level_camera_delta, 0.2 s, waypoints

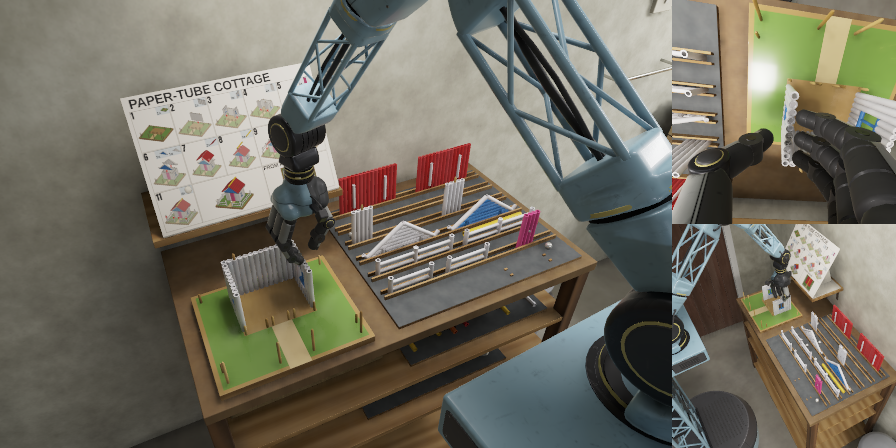R -97 711 835, -3 100 -1, -88 -4 -47, 26, tips 0 -26 176, 30 23 178, 0 23 178, -30 23 178. Base. Camera 870, -2 62 79, 100 3 0

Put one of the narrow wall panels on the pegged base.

R514487519500482500499t500499500i500500500m500499500r500500499 B500500500
